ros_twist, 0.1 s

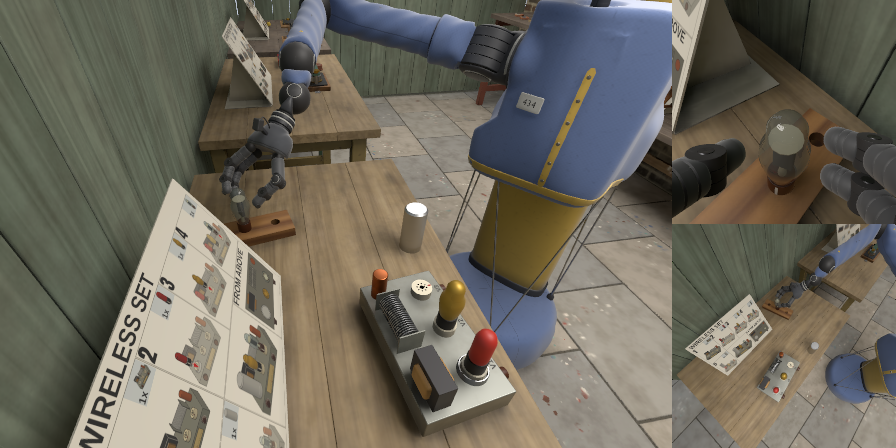R 851 -389 115, 78 19 -60, 24 -97 1, 58, tips 0 -41 176, 15 40 178, -15 40 178. Base. Camera 1180 239 568, -55 -55 -63, -71 71 0

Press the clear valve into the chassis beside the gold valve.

twist: {linear: {x: 0.037, y: 0.014, z: -0.038}, angular: {x: 0.01, y: 0.03, z: -0.01}}
gripper: {position: 0.047}
thumb: {thumb_x: 0.000, thumb_y: -0.133, thumb_z: 0.030}
index: {index_x: 0.000, index_y: 0.092, index_z: 0.020}
middle: {middle_x: 0.000, middle_y: 0.102, middle_z: 0.020}
cmd_vel: {linear: {x: 0.000, y: 0.000}, angular: {z: 0.00}}
